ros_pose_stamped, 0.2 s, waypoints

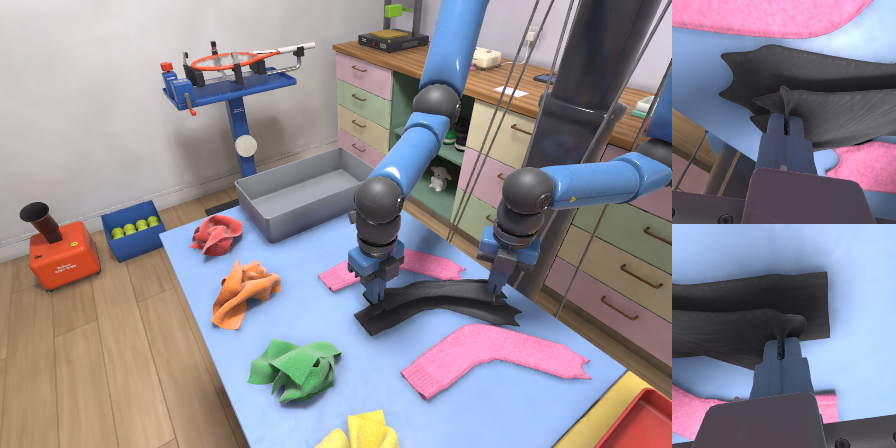R 530 32 52, 0 0 -100, 100 0 0, 4. L 321 154 52, 0 0 -100, 50 -87 0, 2. Base. Camera 850 402 607, -42 -66 -62, -83 56 -3
right_pose: {position: {x: 0.5300, y: 0.0318, z: 0.0522}, orientation: {x: -0.706, y: -0.708, z: 0.001, w: 0.002}}
right_gripper: {position: 0.0035}
left_pose: {position: {x: 0.3212, y: 0.1536, z: 0.0518}, orientation: {x: -0.966, y: -0.259, z: 0.001, w: 0.001}}
left_gripper: {position: 0.0022}
base: {forward: 0.0000, left: 0.0000, turn_left: 0.000}

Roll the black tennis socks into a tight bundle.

right_pose: {position: {x: 0.5303, y: 0.0391, z: 0.0394}, orientation: {x: -0.705, y: -0.709, z: 0.000, w: 0.002}}
right_gripper: {position: 0.0000}
left_pose: {position: {x: 0.3270, y: 0.1571, z: 0.0391}, orientation: {x: -0.966, y: -0.260, z: 0.000, w: 0.001}}
left_gripper: {position: 0.0000}
base: {forward: -0.0001, left: -0.0001, turn_left: 0.000}
